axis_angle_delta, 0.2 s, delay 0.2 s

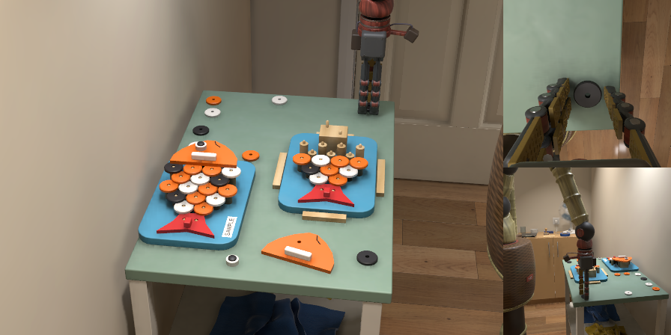R 551 -82 802, 0 0 -100, 50 -87 0, 43. Base. Camera -243 1334 1669, 52 -65 -55, -79 -62 -2

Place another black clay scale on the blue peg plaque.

position: 0.0 0.0 -0.1; gripper: 2.9
base: 0.0 0.0 0.0
